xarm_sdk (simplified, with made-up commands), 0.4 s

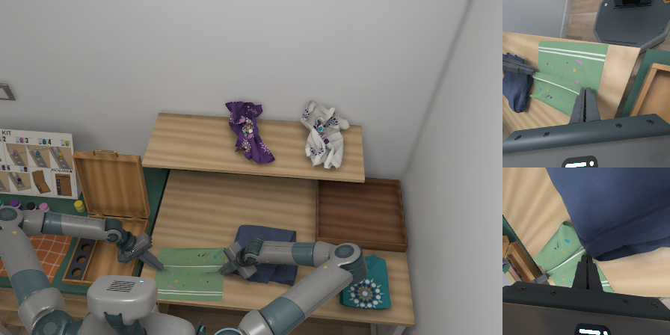R 489 -140 27, 11 51 -85, -61 -64 -47, 1. L 480 109 28, -5 -53 -85, -39 79 -47, 2. Base. Camera -332 -358 1637, 64 8 -76, 11 -99 -1
right.set_servo_cartesian([488.9, -140.0, 27.1, -151.2, 14.1, -36.2])
right.set_gripper_position(9)
left.set_servo_cartesian([479.6, 108.8, 28.1, -151.0, -14.2, -161.2])
left.set_gripper_position(12)
base.move(0.0, 0.0, 0.0)

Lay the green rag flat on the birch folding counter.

right.set_servo_cartesian([485.4, -140.5, 26.3, -151.3, 14.1, -36.2])
right.set_gripper_position(5)
left.set_servo_cartesian([476.4, 108.9, 27.7, -151.1, -14.2, -161.2])
left.set_gripper_position(5)
